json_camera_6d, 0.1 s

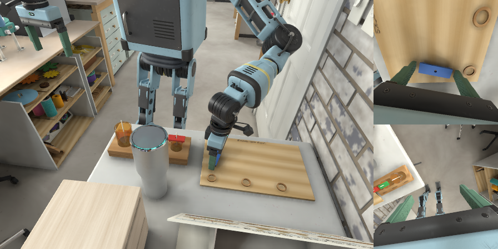R -414 -234 703, -2 76 65, -93 -24 26, 110. L 102 110 787, -3 77 64, -38 59 -72, 90. Base. Camera 620, 2 -76 -65
{"right": {"position": [-0.414, -0.234, 0.703], "rotation": [-0.354, 0.605, -0.713, -0.935, -0.242, 0.259], "gripper": 0.110}, "left": {"position": [0.102, 0.110, 0.787], "rotation": [0.924, 0.265, -0.274, -0.380, 0.586, -0.715], "gripper": 0.090}, "base": [0.000, 0.000, 0.000]}

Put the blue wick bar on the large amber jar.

{"right": {"position": [-0.414, -0.234, 0.703], "rotation": [-0.355, 0.605, -0.713, -0.935, -0.243, 0.259], "gripper": 0.110}, "left": {"position": [0.102, 0.110, 0.787], "rotation": [0.925, 0.265, -0.274, -0.380, 0.586, -0.716], "gripper": 0.062}, "base": [0.000, 0.000, 0.000]}
